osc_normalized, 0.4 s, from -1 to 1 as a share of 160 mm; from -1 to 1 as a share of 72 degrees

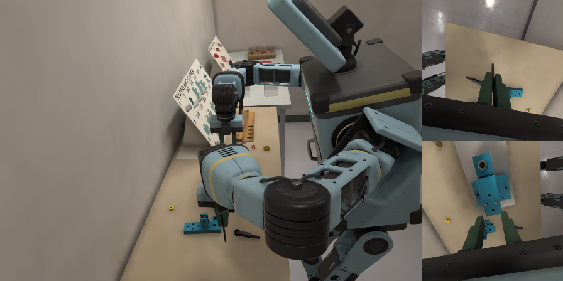R 383 -73 243, 0 -1 -100, -100 0 0, 30. L 367 271 220, 0 0 -100, 100 0 0, 5. Base. Camera 243 869 851, 18 -84 -52, -98 -15 -11

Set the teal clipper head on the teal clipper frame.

[0.000, 0.000, 0.000, 0.000, 0.000, 0.000, 0.45, 0.000, 0.000, 0.000, 0.000, 0.000, 0.000, 0.99, -0.002, 0.249, 0.000]
